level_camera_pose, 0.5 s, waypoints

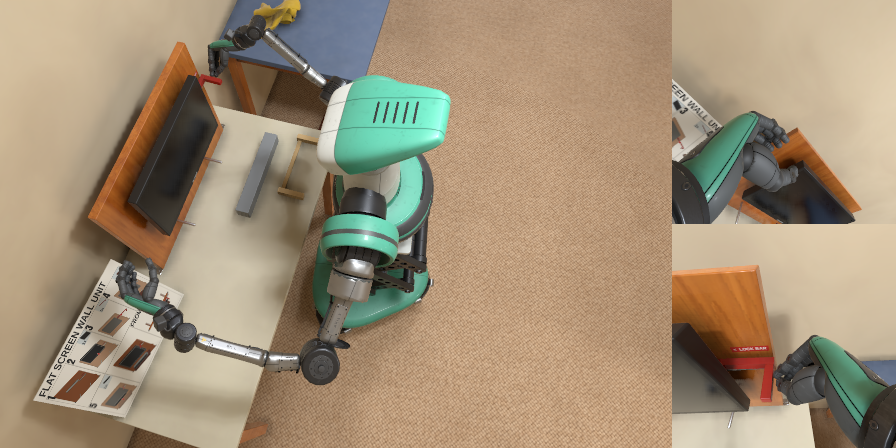R -425 1246 1022, -35 78 -52, -83 0 56, 0, tips 14 41 122, 22 51 126, 3 50 126, -13 51 122, -27 53 109. L -512 1101 319, -15 -4 99, 99 -3 15, 38, tips 15 -20 124, 21 -73 125, 4 -73 126, -13 -73 122, -27 -75 109. Base. Camera 2302, -2 93 36, 100 2 0
R394812505465578448417500556000t500500500i500500500m500500500r500500500l500500500 L372775330485496599599497515038t500500500i500500500m500500500r500500500l500500500 B500500500

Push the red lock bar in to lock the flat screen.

R390811494465577447417500556000t501502500i500498499 Ll500501500
